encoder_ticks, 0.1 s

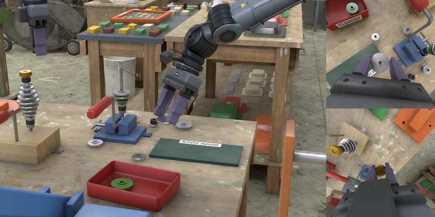R joints 102 62 -125 127 -67 -9 -161, 345 -303 232, 0 0 -100, -73 -68 0, 27. L joints 59 39 -110 111 -21 -41 -93, 377 56 87, 35 -35 -87, -71 -71 0, 53. Torso joints 627. Base. Camera 1508 345 513, -91 -24 -33, -25 97 0
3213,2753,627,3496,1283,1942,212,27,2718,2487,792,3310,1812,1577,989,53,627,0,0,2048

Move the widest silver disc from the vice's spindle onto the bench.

3214,2754,628,3496,1283,1943,212,0,2687,2473,768,3245,1885,1609,933,43,627,0,0,2048
